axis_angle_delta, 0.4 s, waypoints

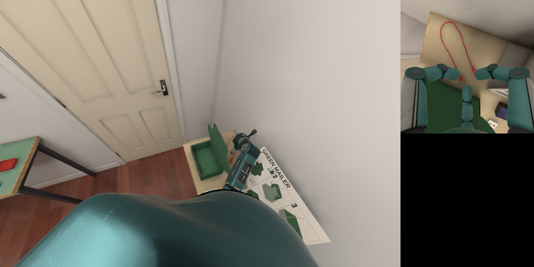R 577 50 158, 33 4 -94, -73 -63 -28, 30, tips 0 -23 137, 20 12 136, -20 11 136. Base. Head 31 54. Camera 92 38 887, 50 30 -81, 52 -85 0

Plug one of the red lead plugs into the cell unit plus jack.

position: -3.1 1.1 -14.0; rotation: 0.06 1.00 -0.04 22.8; gripper: 3.0; thumb: 0.0 0.0 -0.1; index: 0.0 0.0 0.0; middle: 0.0 0.0 0.0
base: 0.0 0.0 0.0
head: -0.1 0.0
